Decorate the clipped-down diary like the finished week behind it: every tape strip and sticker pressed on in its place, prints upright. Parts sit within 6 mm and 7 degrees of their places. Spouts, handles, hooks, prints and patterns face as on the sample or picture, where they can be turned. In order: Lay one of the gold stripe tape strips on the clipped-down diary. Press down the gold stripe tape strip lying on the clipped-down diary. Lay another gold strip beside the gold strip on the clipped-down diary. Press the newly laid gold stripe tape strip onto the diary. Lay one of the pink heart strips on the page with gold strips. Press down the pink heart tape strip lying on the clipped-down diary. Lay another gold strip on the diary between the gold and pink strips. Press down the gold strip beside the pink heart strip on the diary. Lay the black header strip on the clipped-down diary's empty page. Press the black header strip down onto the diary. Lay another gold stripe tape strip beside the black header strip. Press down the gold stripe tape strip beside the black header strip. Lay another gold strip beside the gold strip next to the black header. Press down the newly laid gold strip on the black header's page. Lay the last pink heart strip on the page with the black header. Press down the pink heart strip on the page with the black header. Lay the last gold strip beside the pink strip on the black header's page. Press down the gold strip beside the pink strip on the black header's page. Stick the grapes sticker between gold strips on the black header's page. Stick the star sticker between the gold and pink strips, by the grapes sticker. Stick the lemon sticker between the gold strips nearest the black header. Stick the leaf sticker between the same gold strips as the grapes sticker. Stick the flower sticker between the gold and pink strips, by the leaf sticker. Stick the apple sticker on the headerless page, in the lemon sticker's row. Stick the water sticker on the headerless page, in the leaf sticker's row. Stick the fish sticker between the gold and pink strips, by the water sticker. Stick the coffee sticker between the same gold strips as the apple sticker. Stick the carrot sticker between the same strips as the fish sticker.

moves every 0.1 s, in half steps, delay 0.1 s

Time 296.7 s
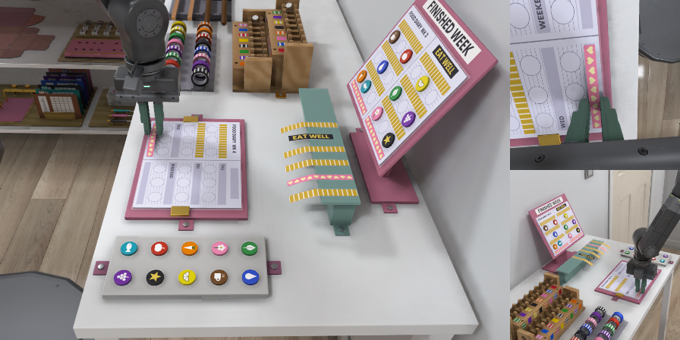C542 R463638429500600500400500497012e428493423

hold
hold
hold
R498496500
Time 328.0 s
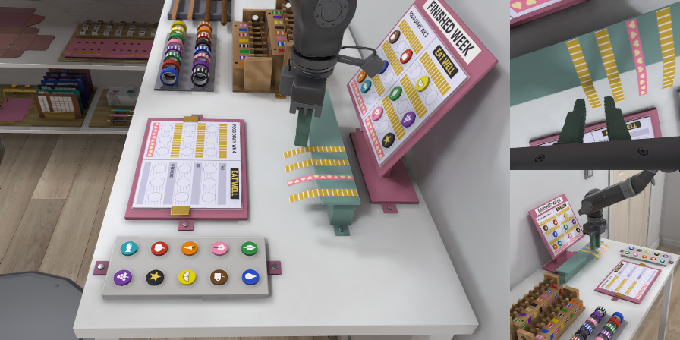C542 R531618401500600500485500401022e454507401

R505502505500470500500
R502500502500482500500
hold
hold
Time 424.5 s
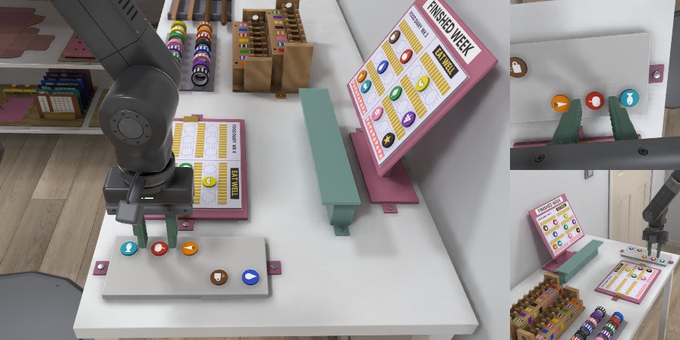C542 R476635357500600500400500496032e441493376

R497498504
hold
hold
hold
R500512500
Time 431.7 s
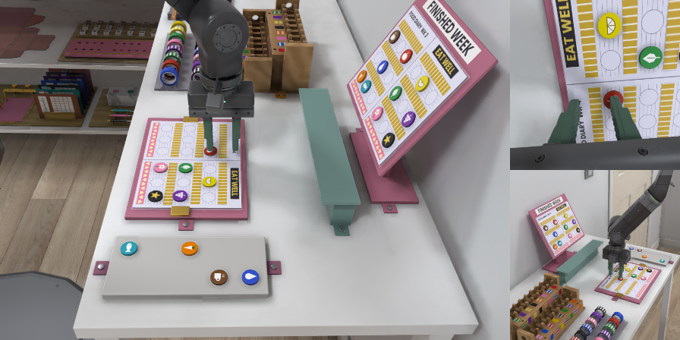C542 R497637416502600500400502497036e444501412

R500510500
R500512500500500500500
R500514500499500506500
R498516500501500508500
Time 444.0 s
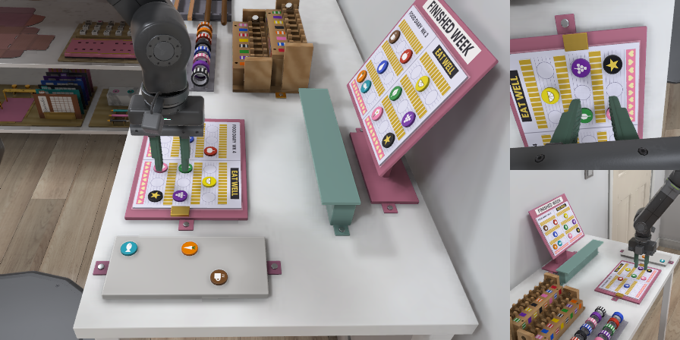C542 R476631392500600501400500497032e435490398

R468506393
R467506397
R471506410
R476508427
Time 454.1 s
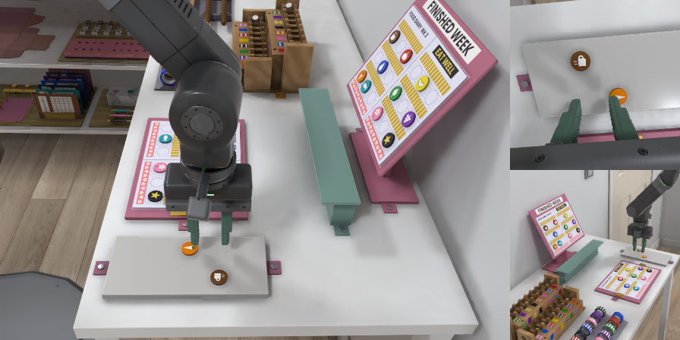C542 R496633355500600500400500496032e446498377

R515506450
R507506469
R502504486
hold
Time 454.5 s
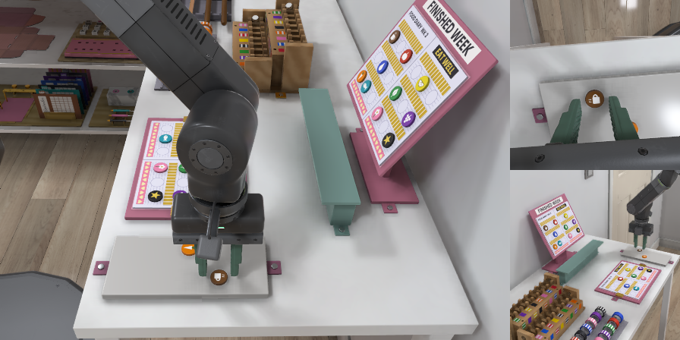C542 R499635345500600500400500496032e449501370

hold
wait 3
R497498504
hold
hold
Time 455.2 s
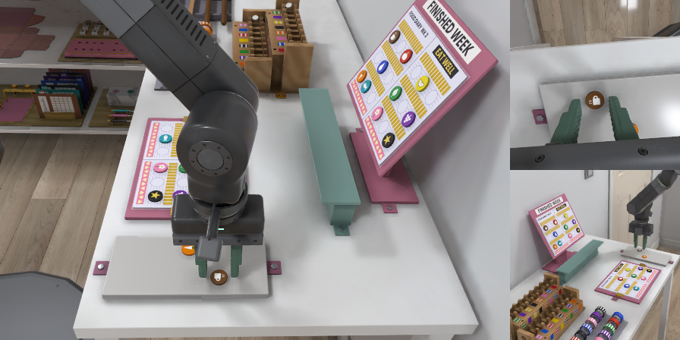C542 R499635345500600500400500496032e450501370

hold
R500510502
R500520502
R498518502
R498510500
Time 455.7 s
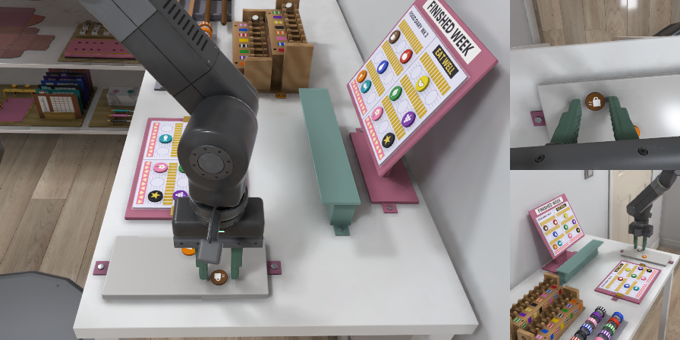C542 R499637345500600500400500496032e451503370

hold
hold
R498500502500502500484
hold
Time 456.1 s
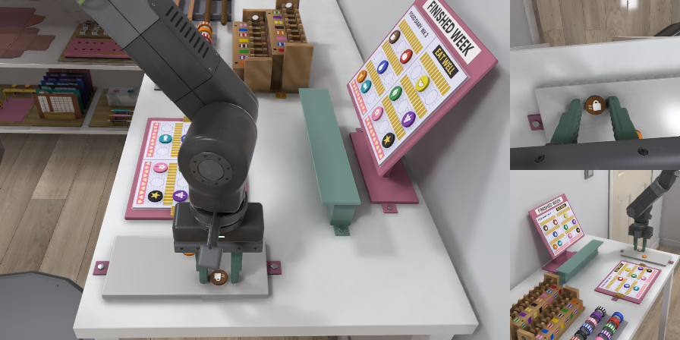C542 R499639345500600500400500496032e452504370

R498500502500500500500
hold
hold
hold
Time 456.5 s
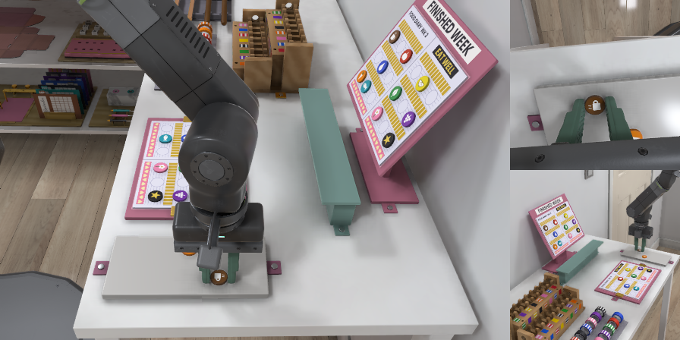C542 R499639345500600500400500497018e452504370

hold
R496498501
R492498501
R490498500500500498500
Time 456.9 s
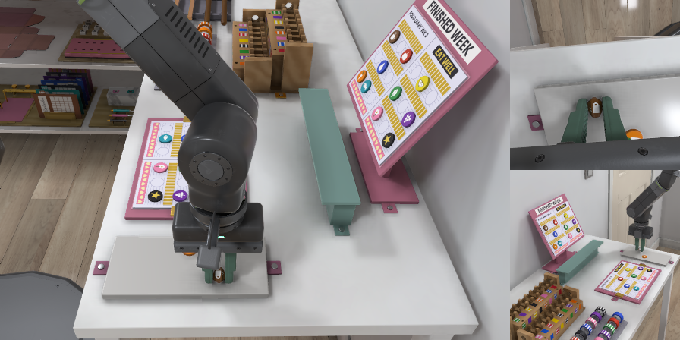C542 R499639345500600500400500497017e452504370

R492496501501500494500
R494496501499500492500
R496496501500500490500
R498496502500500488500
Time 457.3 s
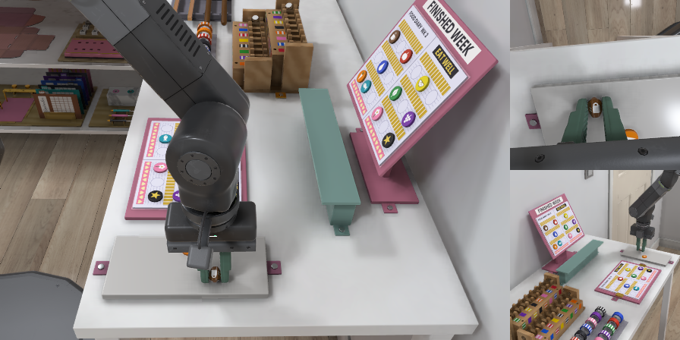C542 R497638345503600500400503497017e450502369

R498496500500500488500
hold
hold
hold
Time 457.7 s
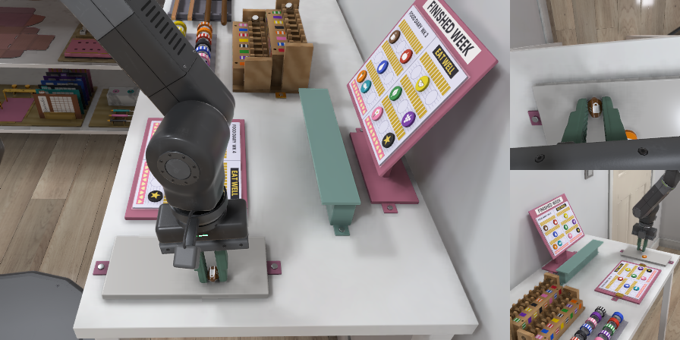C542 R497638345511599500401511497017e449501369

R498482514500500500506
R495466530
R493470554500500502500
R494482572
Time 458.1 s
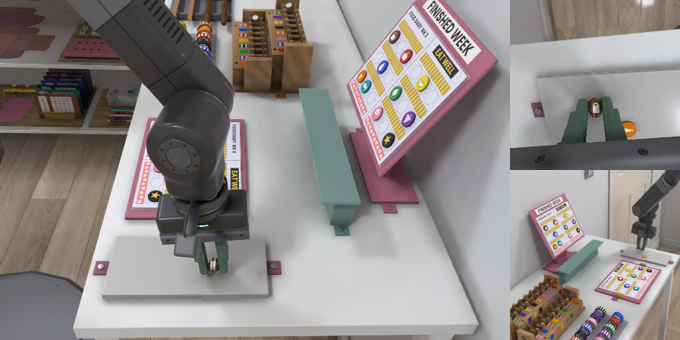C542 R497634348511599500401511497017e446498371

R493490588499500504500
R491492598
R490496604502500502500
R490498604501500504500
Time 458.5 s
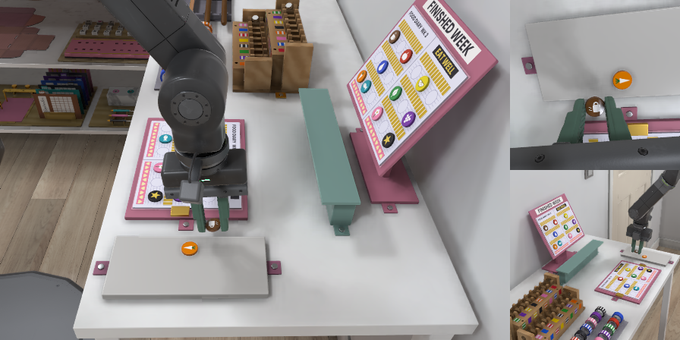C542 R496632366508600500400508497023e444495383

R490498604
R490498604500498502500
R491500602502500502500
R491502602501500504500
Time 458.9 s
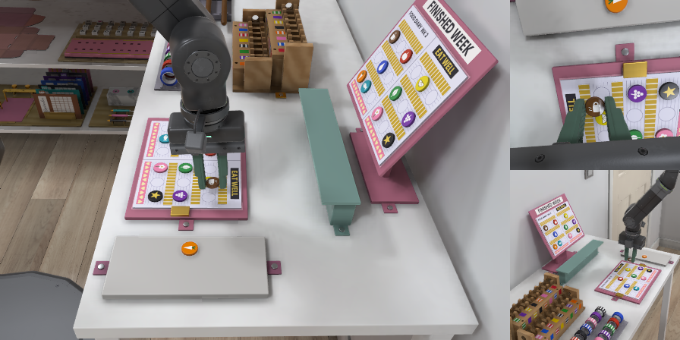C542 R494632389506600500400506497023e442494396

R491500602
R491500602501500504500
R491500602
R491502600502500502500
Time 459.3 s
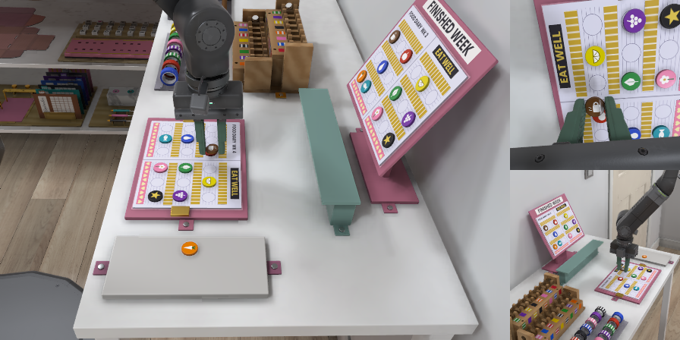C542 R492632411503600500400503497023e440496409

R493502586500500502500
R494502570499500504500
R496504548
R495504530502500502500
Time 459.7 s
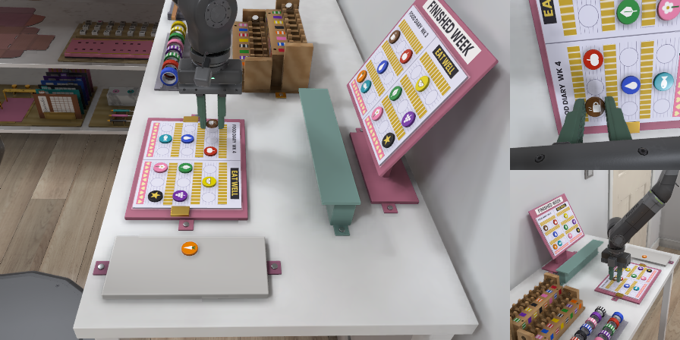C542 R491633430501600499400501497023e438499420

R498502514
hold
hold
hold
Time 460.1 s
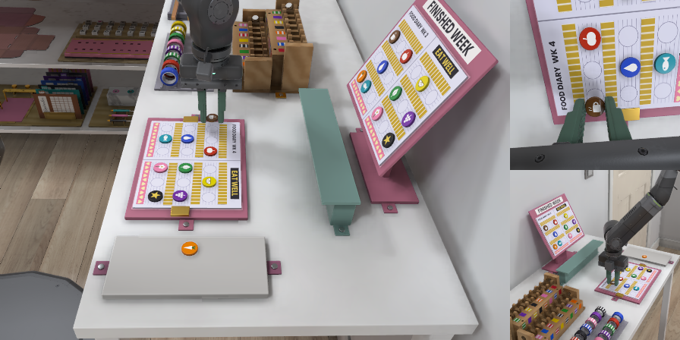C542 R491634435500600500400500497023e438500422

hold
R498498498
R499498496
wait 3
R498510498
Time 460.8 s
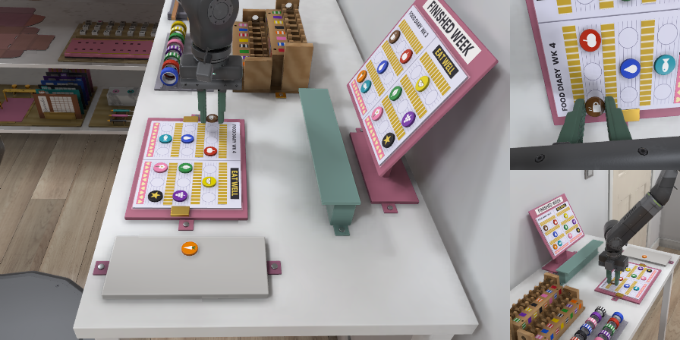C542 R491634434500600500400500497023e438500422

R498522498
R498524498
R500516498500500498513
hold
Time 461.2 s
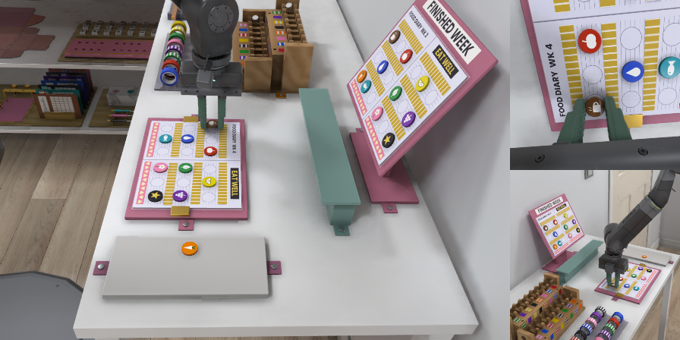C542 R491637434500600500400500497023e440502423

R498500500
hold
hold
R500490498
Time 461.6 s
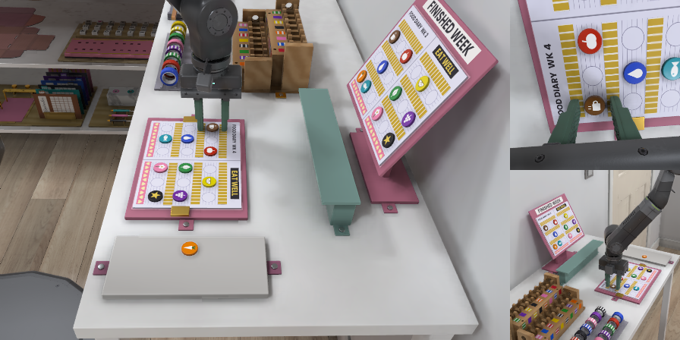C542 R491638434500600500400500497036e440502423

R502482498
R513482498
R524490500501500496500
R524498500
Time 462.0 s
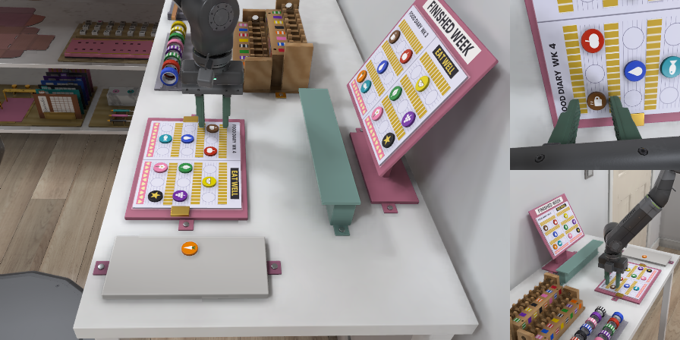C542 R492636434500600500400500497036e440501422

R518504499
R510510500
R502514500500500498500
R498512500
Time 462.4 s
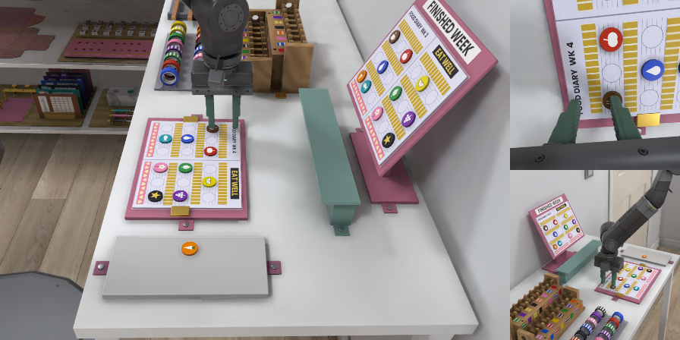C542 R496637434502600500400502497036e442503422

R500500498
R498504498500500500500
hold
hold
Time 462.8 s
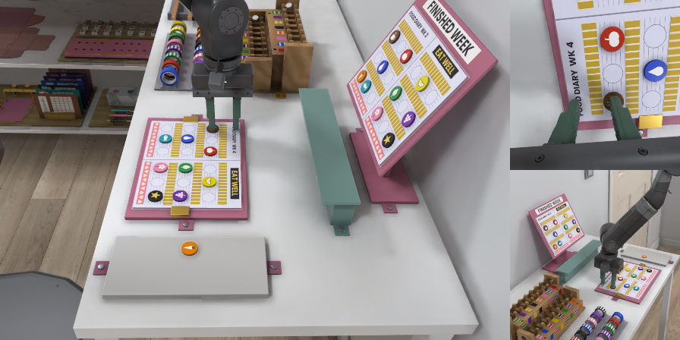C542 R497637434502600500400502497036e442504422

hold
R498502500500500502500
R500508500
R500510500500500502500
R498514500
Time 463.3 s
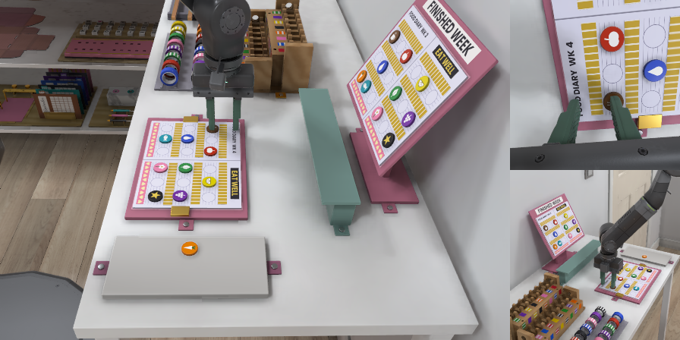C542 R497638434501600500400501497036e443504423

hold
hold
hold
R498498500
R498482498500500498496
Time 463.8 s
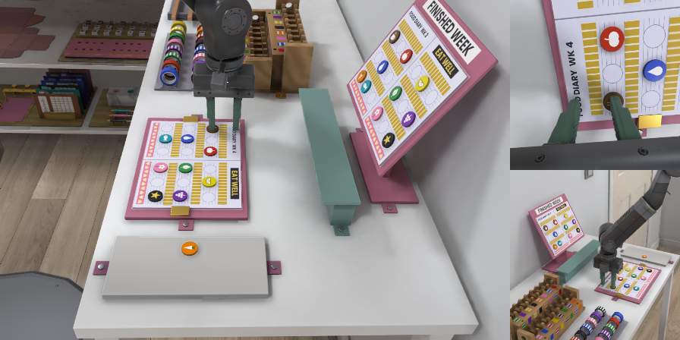C542 R496638434500600500400500497036e443505423

R498470487
R495470471
R492480450
R491486434
